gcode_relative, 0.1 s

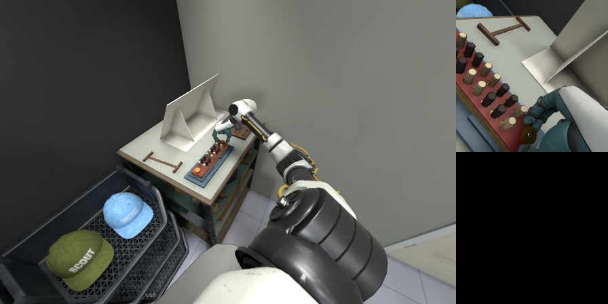R 494 -483 66, 0 0 -100, 84 54 0, 25, tips 14 27 124, 24 67 126, 7 67 125, -9 40 63, -22 40 57. Base. Head -46 45. Camera 63 -73 603, 48 -50 -72, -72 -70 1

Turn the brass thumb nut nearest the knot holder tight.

G91 G1 X-0.2 Y-0.5 Z-0.7 A0.0 B0.0 C0.0 S14.7
